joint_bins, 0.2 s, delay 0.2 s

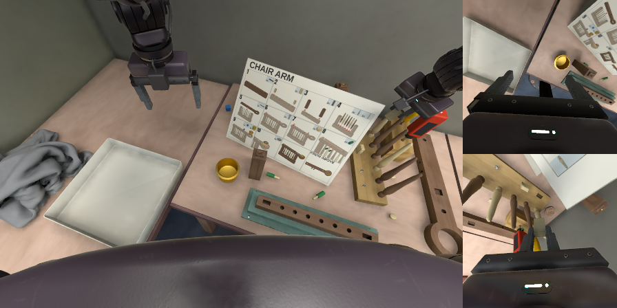R joints 98 80 -96 90 -75 -15 -18, 528 -536 237, 32 -23 -92, 87 46 19, 23. L joints 130 27 -118 100 -76 33 158, 492 122 333, 0 0 -100, 0 -100 0, 110. Torso joints 807. Base. Camera 133 -7 682, 51 -2 -86, -4 -100 0

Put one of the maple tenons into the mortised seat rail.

127 125 127 125 129 129 128 0 127 126 127 124 128 129 126 255 128 89 136 128
